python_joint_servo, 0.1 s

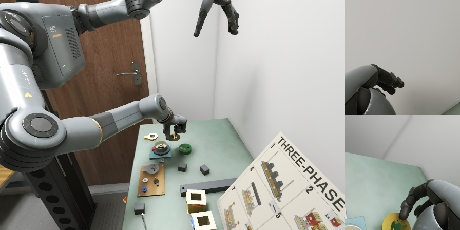R joints 28 55 -66 114 26 -42 35, 487 -83 83, 1 1 -100, 75 67 2, 10, tips 17 27 108, 25 63 109, 6 44 64, -13 42 57. L joints 95 21 -50 62 -127 92 -128, 631 -109 485, 0 -1 -100, -100 0 0, 96, tips 17 13 122, 29 -106 123, 6 -107 125, -18 -107 121. Torso joints 770. Camera 450 -728 550, 4 87 -49, 100 -8 -6
right.servo_j([0.487, 0.952, -1.149, 1.997, 0.456, -0.733, 0.607])
right.gripper.move(0.010)
right.move_thumb(0.017, 0.027, 0.108)
right.move_index(0.025, 0.063, 0.109)
right.move_middle(0.006, 0.044, 0.064)
right.move_ring(-0.013, 0.042, 0.057)
left.servo_j([1.654, 0.371, -0.866, 1.078, -2.223, 1.598, -2.229])
left.gripper.move(0.096)
left.move_thumb(0.017, 0.013, 0.122)
left.move_index(0.029, -0.106, 0.123)
left.move_middle(0.006, -0.107, 0.125)
left.move_ring(-0.018, -0.107, 0.121)
torso.move(0.770)

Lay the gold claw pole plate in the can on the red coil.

right.servo_j([0.420, 0.995, -1.182, 2.092, 0.372, -0.726, 0.632])
right.gripper.move(0.000)
right.move_thumb(0.018, 0.034, 0.105)
right.move_index(0.024, 0.057, 0.107)
right.move_middle(0.006, 0.045, 0.063)
left.servo_j([1.654, 0.370, -0.867, 1.076, -2.223, 1.597, -2.230])
